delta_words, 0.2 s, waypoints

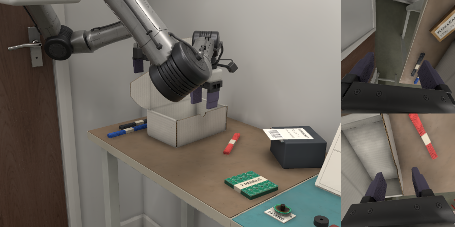R 100 357 1152, 0 100 0, 65 0 -76, 55. L -87 334 1444, 0 100 0, 62 0 -79, 94. Base. Camera 480, 0 32 95, 100 0 0

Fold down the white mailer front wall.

R left 2 down 6 away 3 tipaway 0 close 25 L near 1 tipaway 0
